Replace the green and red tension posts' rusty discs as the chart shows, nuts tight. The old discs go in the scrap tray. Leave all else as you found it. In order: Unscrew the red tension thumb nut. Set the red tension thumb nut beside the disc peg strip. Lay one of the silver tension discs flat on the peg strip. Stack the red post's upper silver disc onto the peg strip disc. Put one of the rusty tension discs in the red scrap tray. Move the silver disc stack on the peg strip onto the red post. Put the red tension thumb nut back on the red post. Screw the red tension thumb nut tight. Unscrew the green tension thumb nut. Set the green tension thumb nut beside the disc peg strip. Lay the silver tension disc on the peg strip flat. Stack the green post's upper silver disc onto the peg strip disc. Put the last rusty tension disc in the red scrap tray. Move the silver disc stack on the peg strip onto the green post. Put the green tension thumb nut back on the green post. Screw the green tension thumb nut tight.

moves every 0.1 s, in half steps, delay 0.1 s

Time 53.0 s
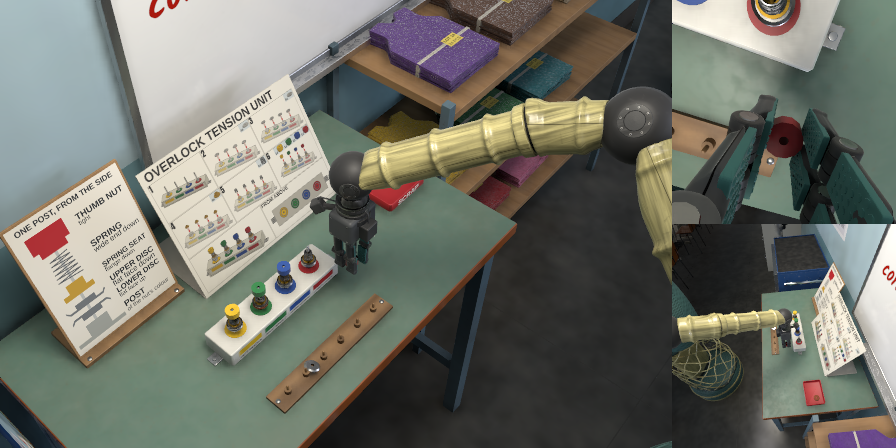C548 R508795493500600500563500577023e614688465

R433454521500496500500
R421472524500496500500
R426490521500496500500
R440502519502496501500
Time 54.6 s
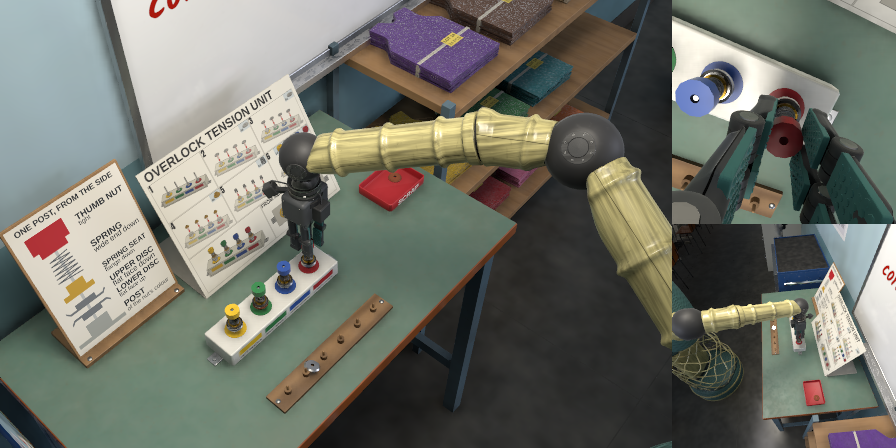C548 R486793499500600500559500581023e595698462

R500510500
R500510500
R500506500
hold
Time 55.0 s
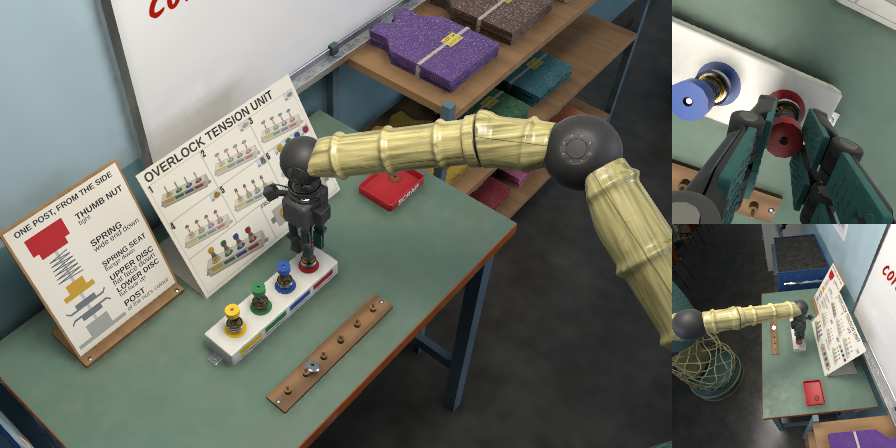C548 R486795499500600500559500581023e595699462

hold
R500502500500528500500
R500502500500558500500
R499502497500568500500e488484486
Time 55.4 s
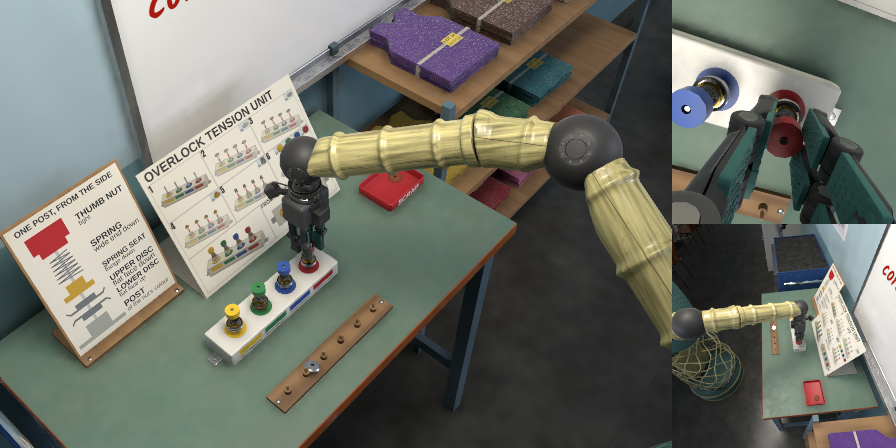C548 R486795499500600500570500572023e594698462

R499500497500564500510
R500500500498540499507
R500500500500514500500
hold
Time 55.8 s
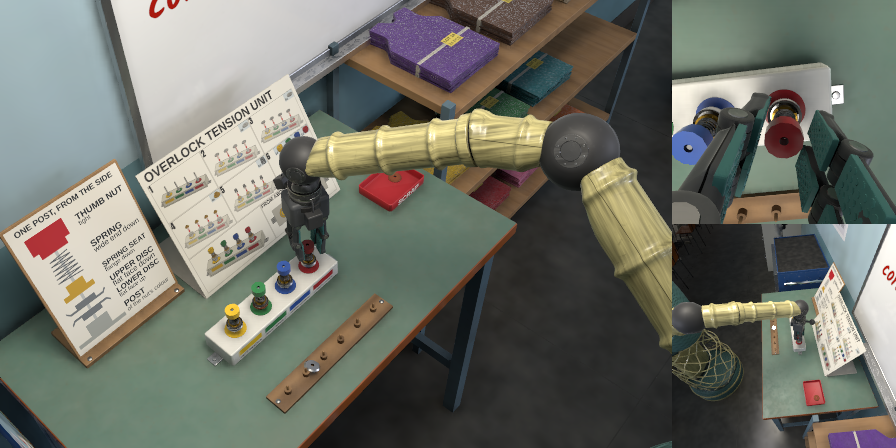C548 R486795499500600500591500541030e592695459

R502498494500500500500
R507498471
R513498452e516474495
R517496466
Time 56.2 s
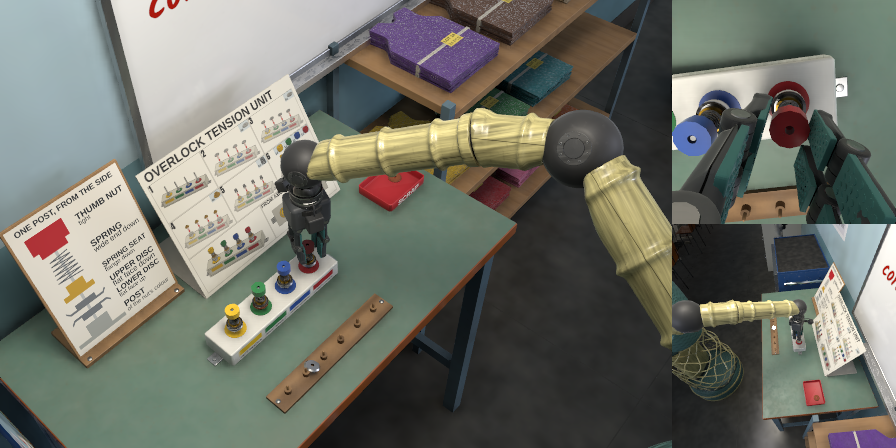C548 R487795496500600500591500541030e592693458

R513496493
R497500529
R482502551
R476502562
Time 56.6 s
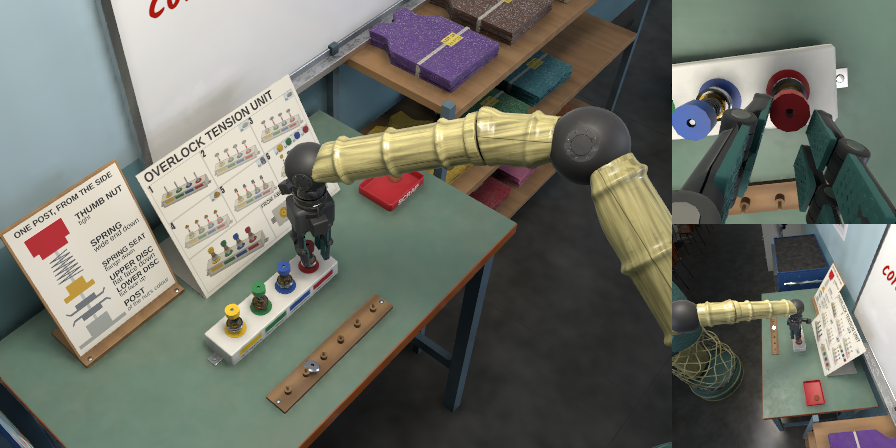C548 R488795496500600500591500541031e594691458

R475502559
R478502535e476534503
R484502503
R501500471
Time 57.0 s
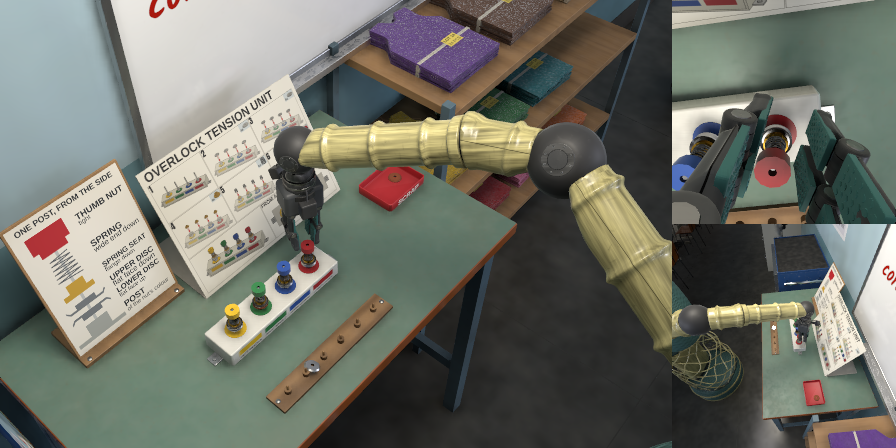C548 R483795506500600499591500541030e588700460

R516498448
R523498434
R523498438e529460494
R520498462e525476501
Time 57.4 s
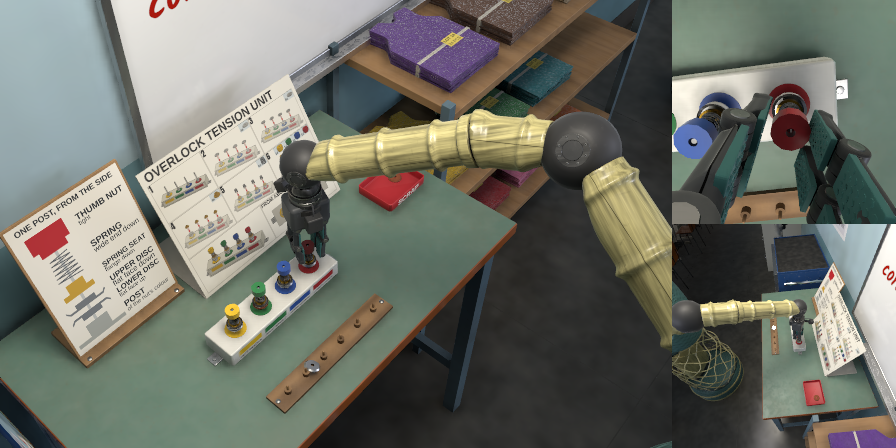C548 R487795496500600501591500541031e592694458

R513498492
R499498529
R485500554
R476502562
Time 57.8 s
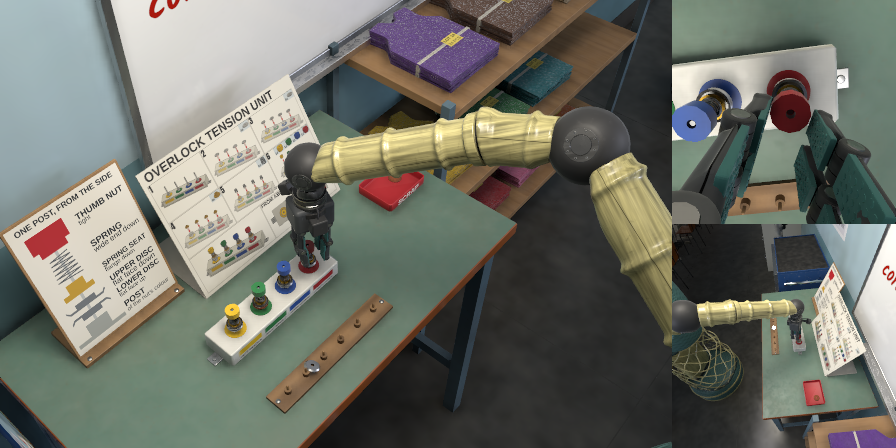C548 R488795497500600500591500541030e594692459

R476502557
R477500533
R484500505e488514498
R499500470e507488498
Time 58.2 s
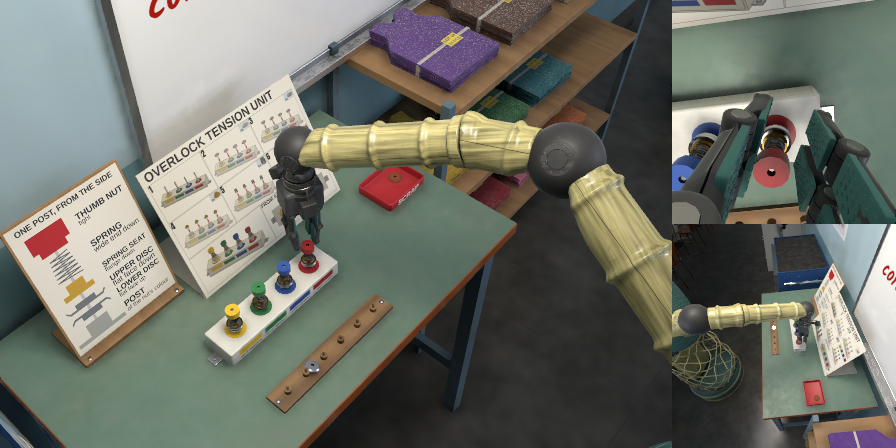C548 R483795506500600499591500541030e588700459

R517500447e523464495
R523498432e528454492
R524498436e528458492
R520498462
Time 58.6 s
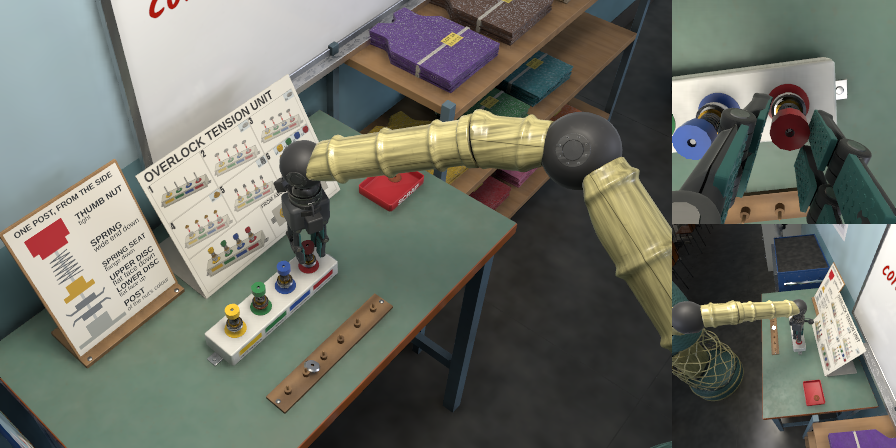C548 R487796496500600501591500541031e592694458

R513498492
R500500527
R485502554
R476502564
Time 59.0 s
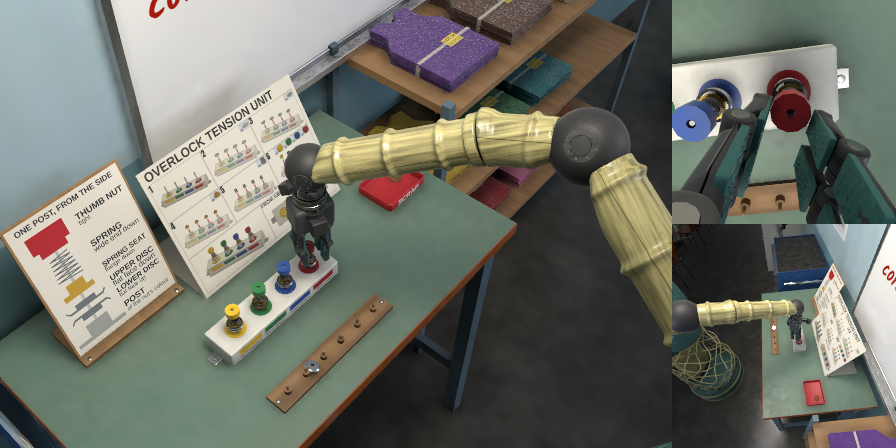C548 R488795496500600500591500541030e594692458

R475502559
R477500533e476532503
R486500504
R501500471
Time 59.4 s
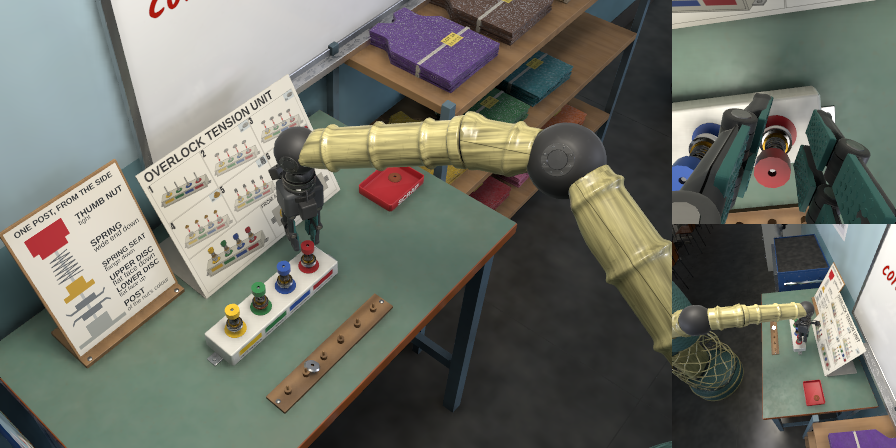C548 R483795506500600499591500541030e588700460

R517500447
R523500434
R523498438e527460494
R522498463e525478501
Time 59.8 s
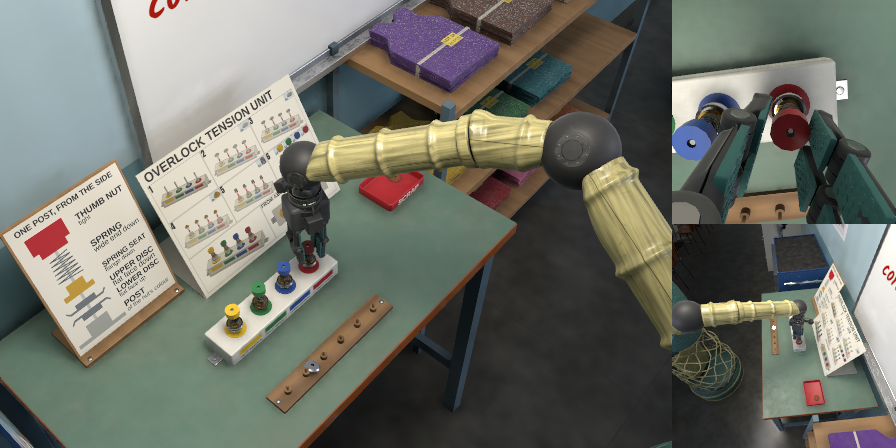C548 R487796496500600501591500541031e592694458

R514498494
R499500529
R482500551
R476502562
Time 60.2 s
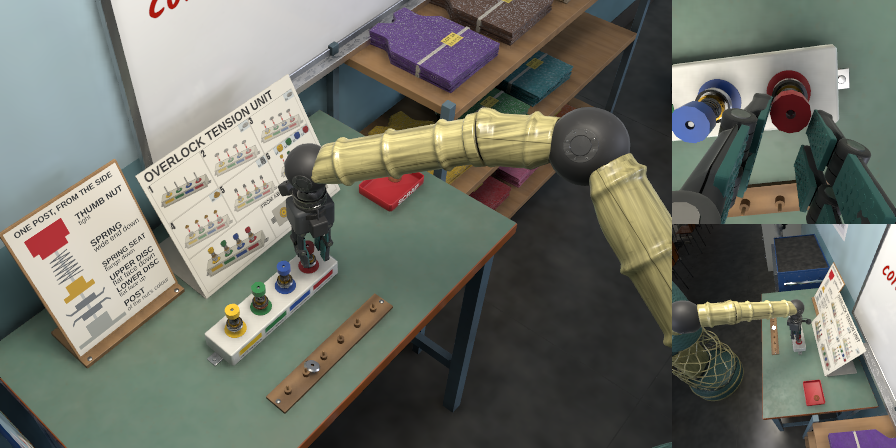C548 R488796496500600500591500541030e594692459

R475502559
R477500533
R484500503
R499500468e507486498
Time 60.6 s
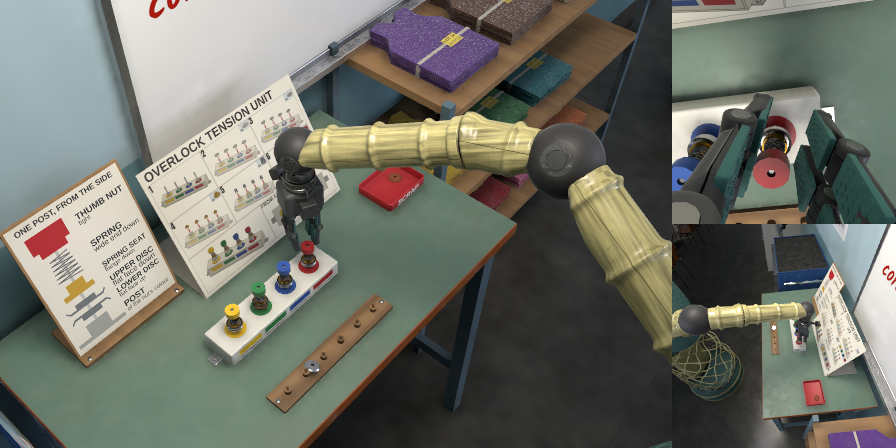C548 R483796506500600499591500541030e588700459

R517498447e522464496
R523498434e529456494
R523498438
R520498462
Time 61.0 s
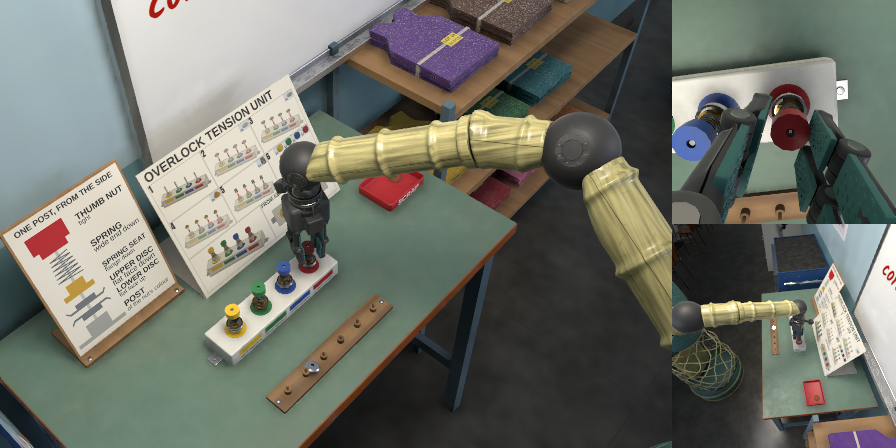C548 R487796496500600501591500541031e592694458

R513498492
R496500526
R479502546
R480502531
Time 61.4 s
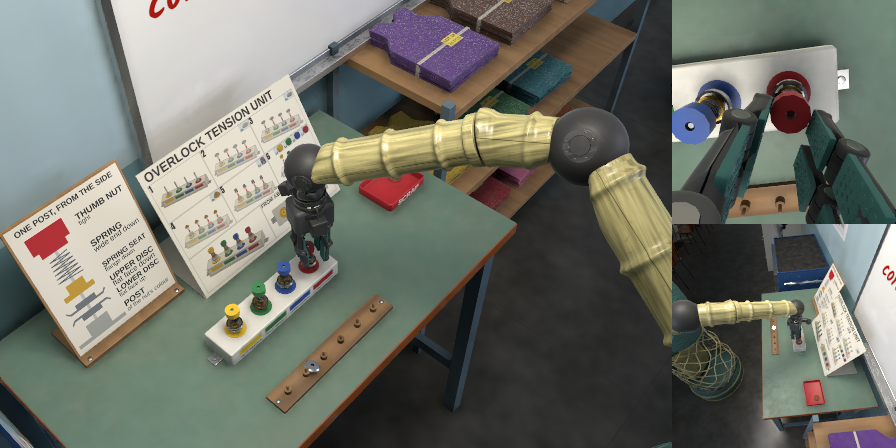C548 R488796497500600500591500541030e594692458

R491500510
hold
hold
R508500473e513486500
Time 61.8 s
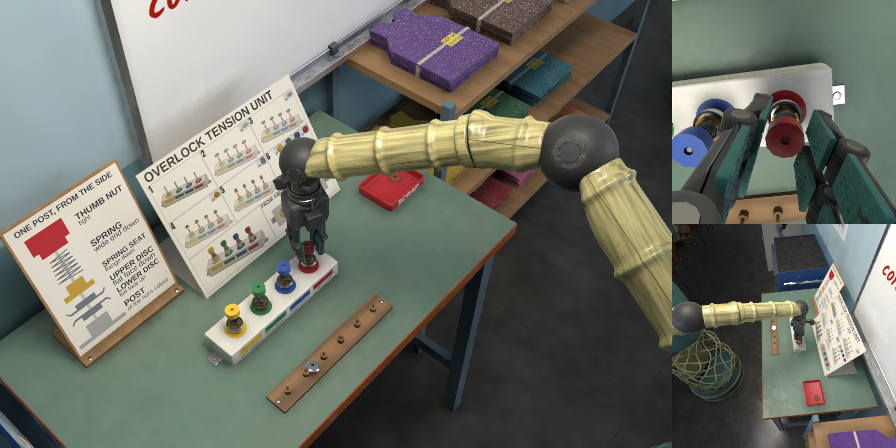C548 R486796499500600500591500541030e591695459

R516500450
R520496462
R515496492
R499500531
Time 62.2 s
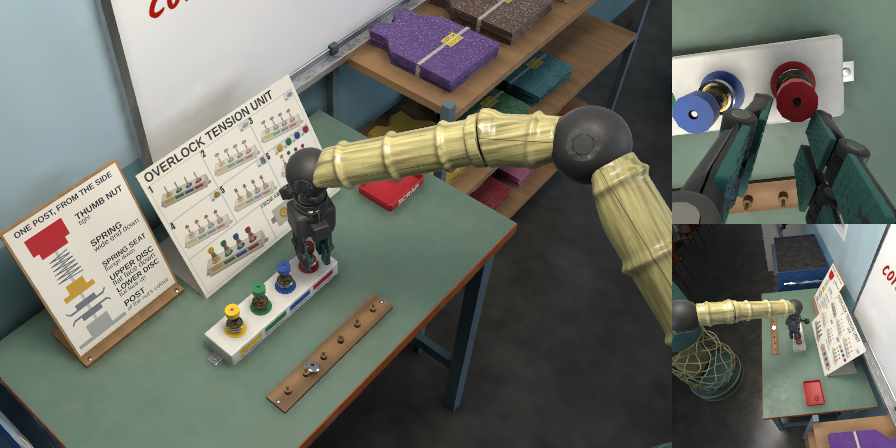C548 R489795493500600500591500541030e595691458

R481504553
R476502564
R477502560e470546507
R478500535e476534503
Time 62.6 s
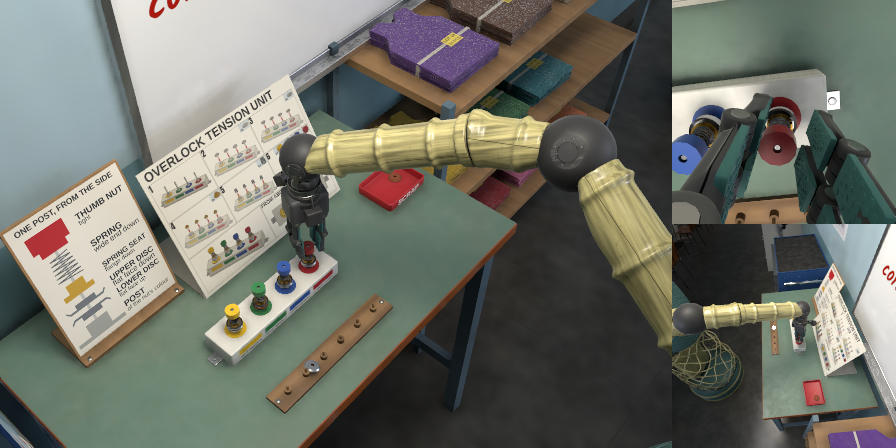C548 R485796503500600499591501541031e591696459

R486500506e484512497
R501500471e504482495
R517498447e523462495
R524498436e528454492
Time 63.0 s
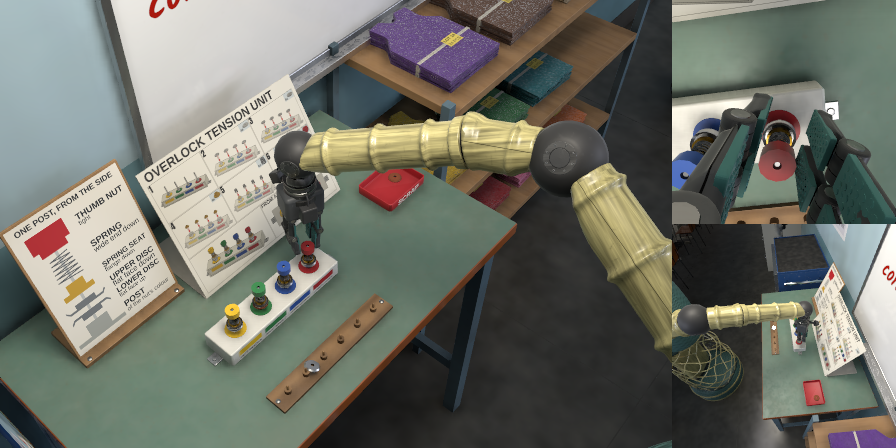C548 R484796502500600500591500541030e589699459

R525498439e527460494
R522498463
R516498495
R499500529
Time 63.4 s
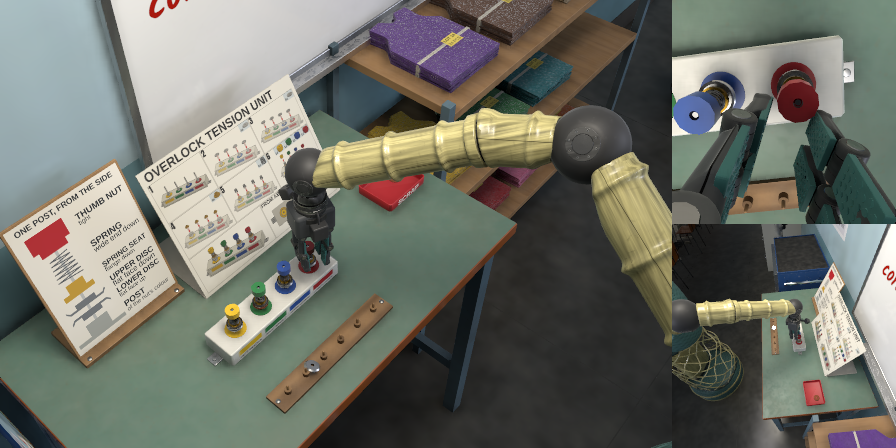C548 R489796493500600501591500541030e594691458

R482502551
R476502564
R475502561
R477500539
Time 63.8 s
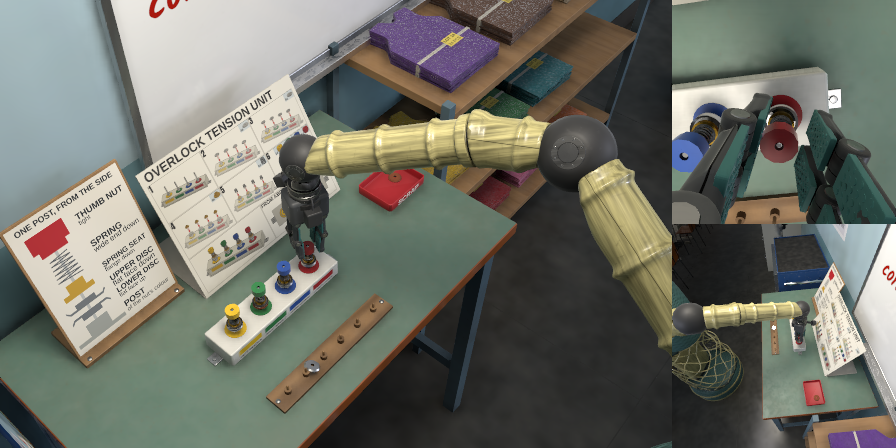C548 R485796502500600499591500541031e591696459

R485502508e487514500
R505498472e511484499
R523498455502500501470e528464498
R522496463
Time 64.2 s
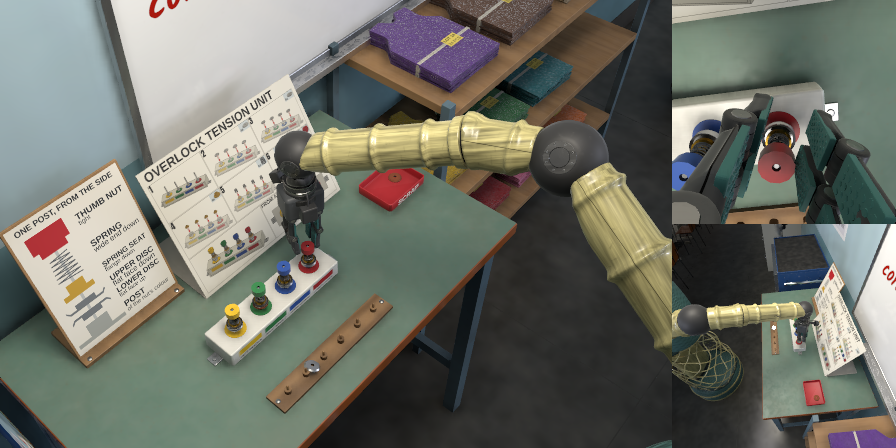C548 R484796503500600500591500541030e589699459

hold
hold
R504498493497504497500
R504498495498534499500
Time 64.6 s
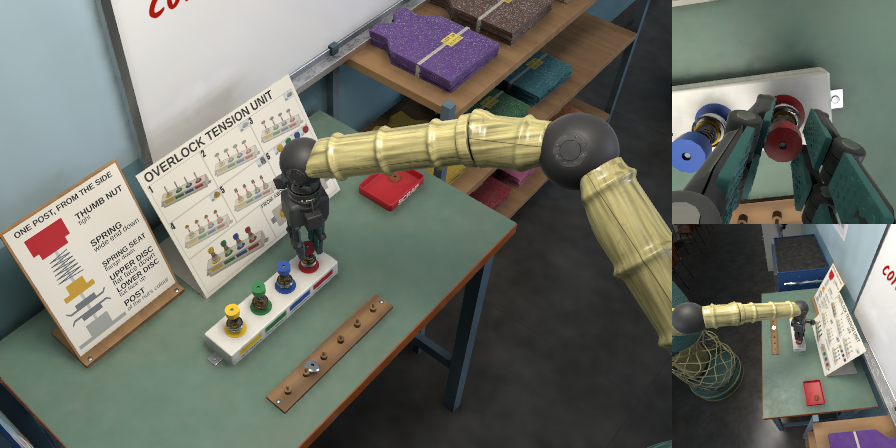C548 R486796500499600501592500540025e592695459

R502498494498566499500
R502498494498580499500e481484479
R499498497498578499500
R500498500500552500500
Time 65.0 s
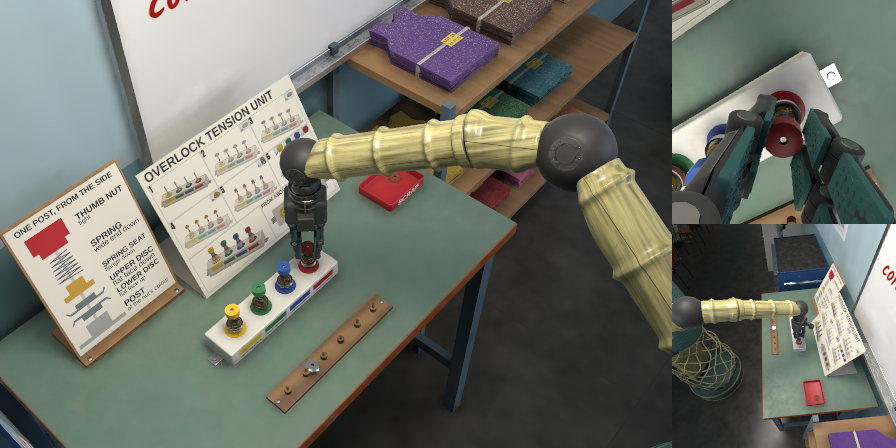C548 R486796499500600500600500495024e589692456

hold
hold
hold
R500498500500502500519
hold
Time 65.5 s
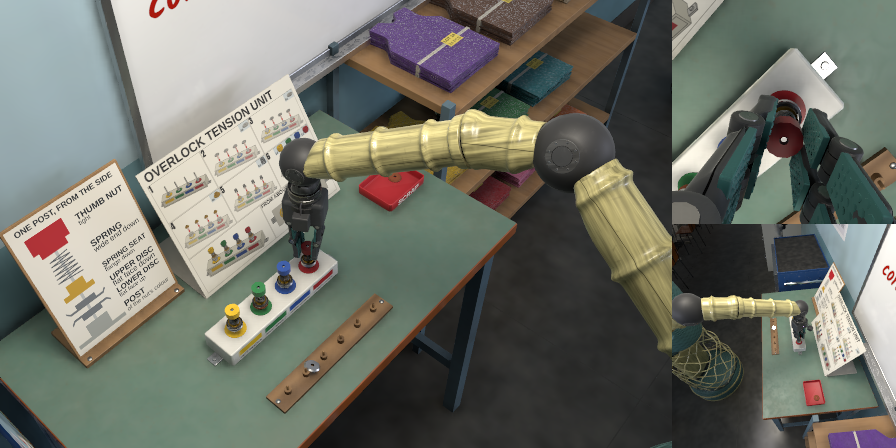C548 R486796499500600500598500480023e588691454

hold
hold
R500494500500498500500
R500482500500494500500
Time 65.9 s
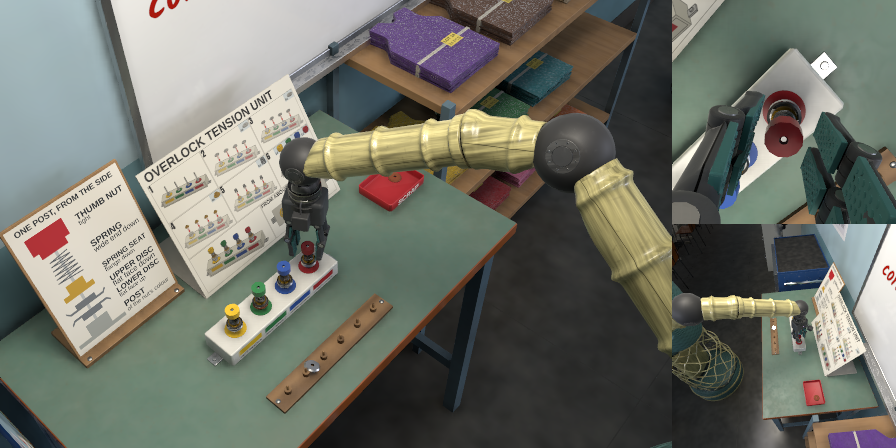C548 R486796499500600500598500479042e588691454

R499470497500492500500
R496464492500492500500
R484464483500494500500e498490493
R470470468500492500500e487492488
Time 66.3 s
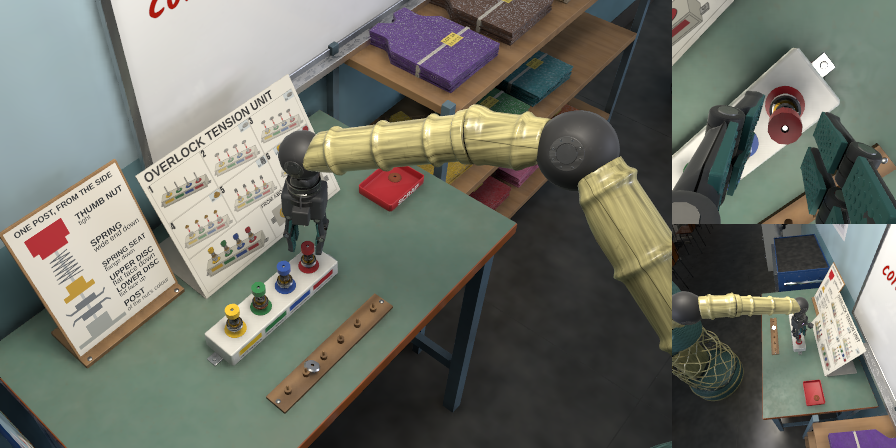C548 R486790499500600500599500484042e588688453

R457480451500492500500e473494479
R444490437500492500500e462500474
R440496431500492500500e457504470
R441500433500492500500e455506469
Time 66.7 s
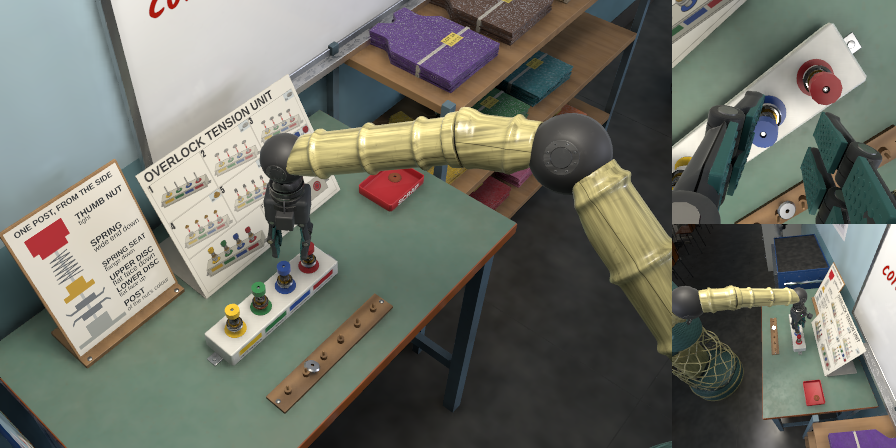C548 R477786489500600500600500490042e583687449

R449500442500492500500e460506473
R459504451500492500500e466510481
R469508465500492500500
R481512479500492500500
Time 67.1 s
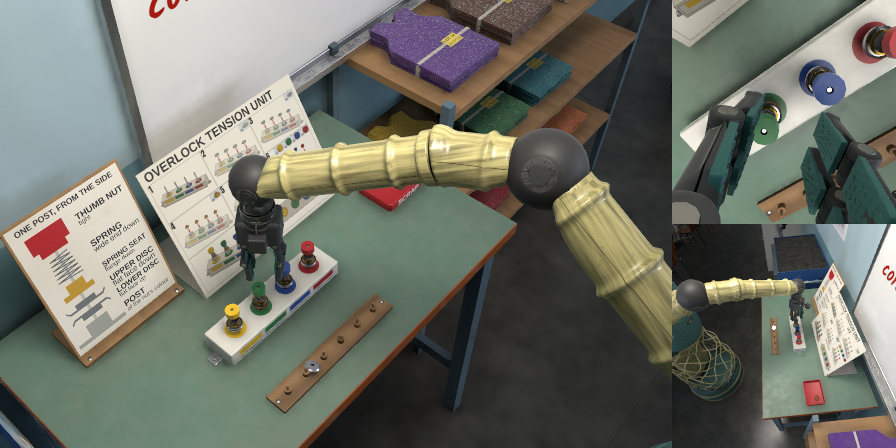C548 R466786476500600500600500496042e575689443

R491510489
R497506495
hold
hold
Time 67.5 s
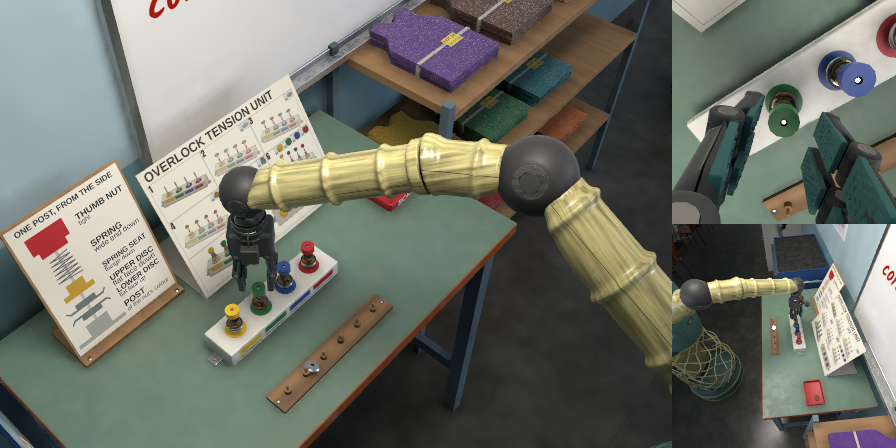C548 R463788473500600500600500500042e572690442

hold
R500508500
R499518502
R499528502
R499530502
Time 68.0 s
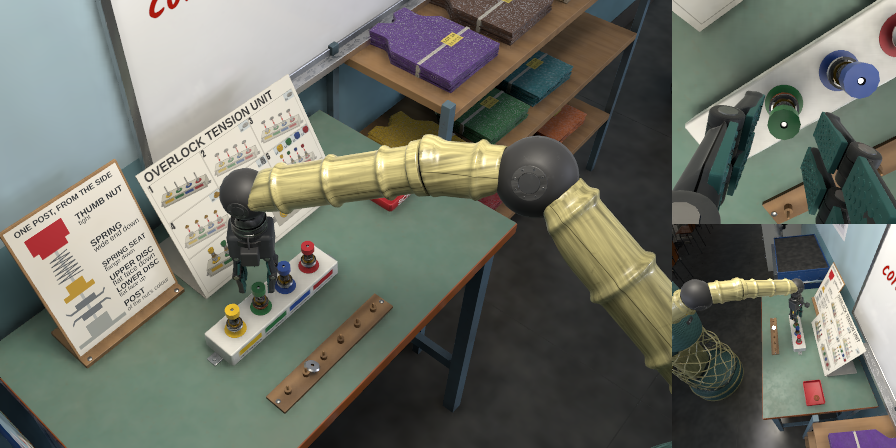C548 R463790473500600500600500500042e572691442

R500526500
R501518498
R501508498
hold
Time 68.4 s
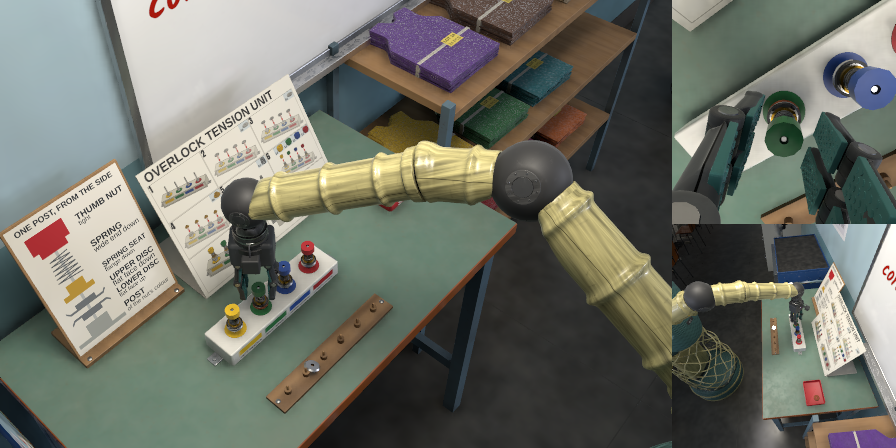C548 R463796474500600500600500500042e571694442

R500498500500498500460
R500500500500498500460
R500500500500500500461
hold
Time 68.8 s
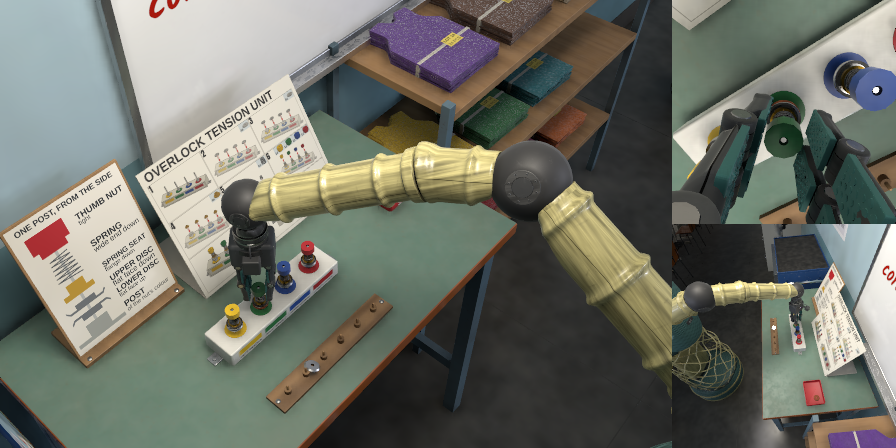C548 R463796474500600500600500501024e571694443

hold
hold
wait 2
R500500500500454500500e510514520
R500500500500408500500
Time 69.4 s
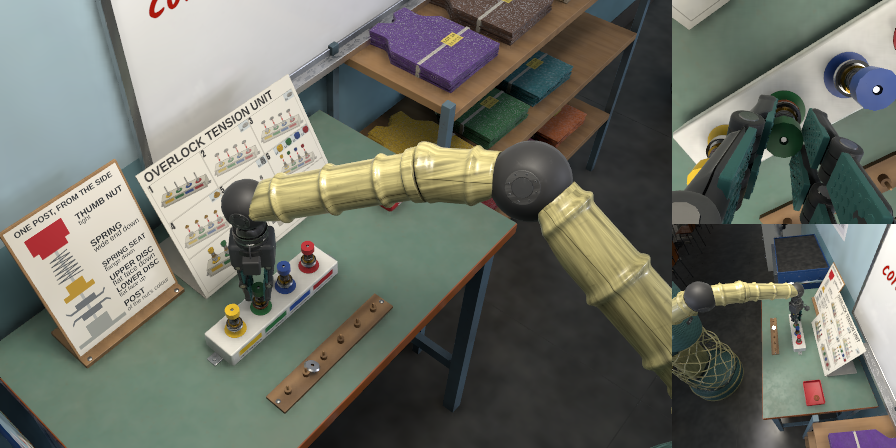C548 R463796473500600500600500505023e571694443

R501500503500390500500
R499500502500396500510e518528531
R499500502500434500507
hold
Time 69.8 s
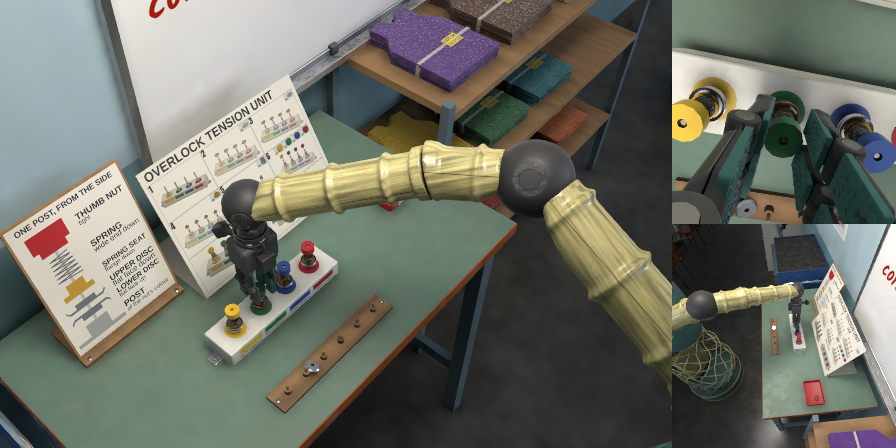C548 R463796474500600500570500572032e574699449

hold
R496498499500500500500
R477500514
R460500527
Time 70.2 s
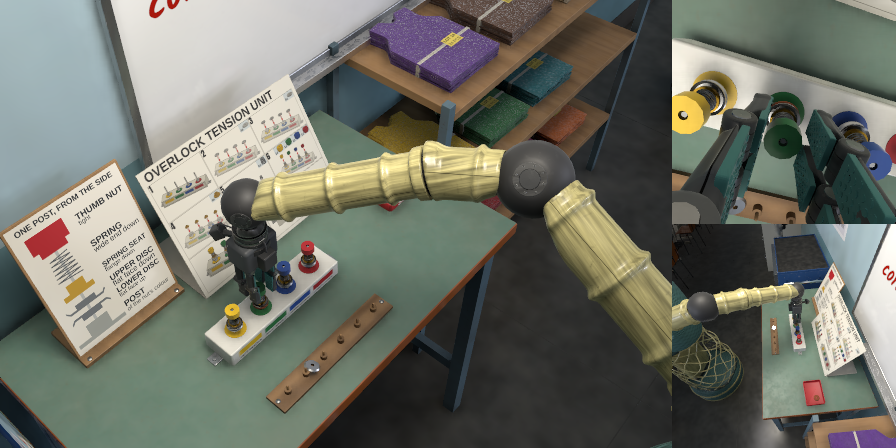C548 R462796474500600500567500574030e574700450

R473502525
R502500515
R530500491
R546498468e544460514
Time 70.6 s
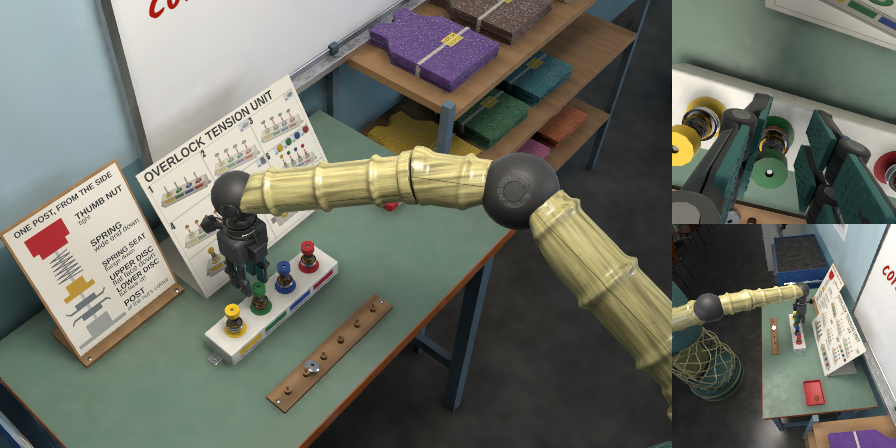C548 R458796478500600500567500574031e570705449

R556498461
R552498460
R529496469
R501498484
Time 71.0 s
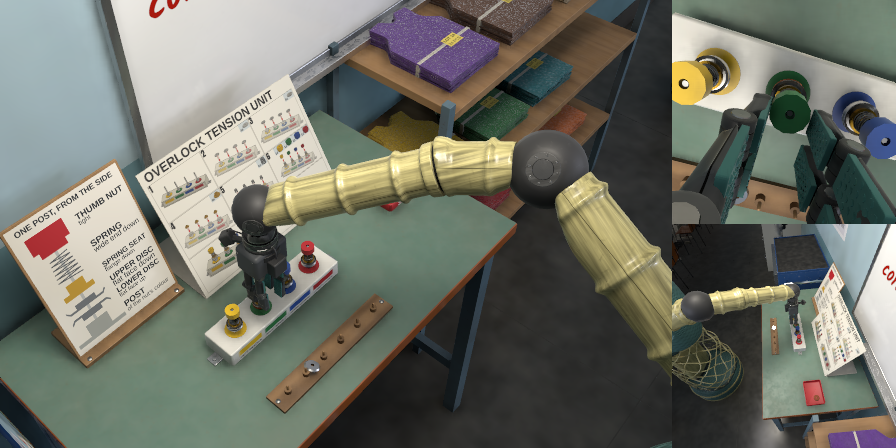C548 R468796469499600500567500575030e579696451

R474500509
R457502531
R448500540e458552495
R454500540
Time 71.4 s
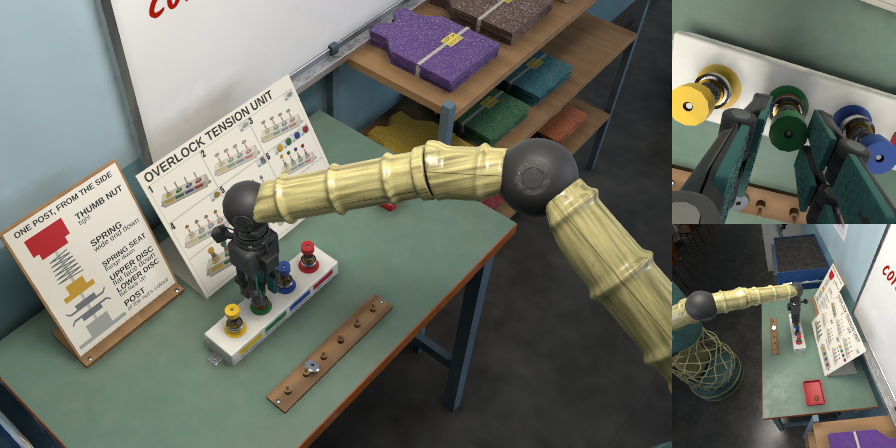C548 R462796473500600500567500574030e575698449

R476502530
R502500515
R528498492
R546496468
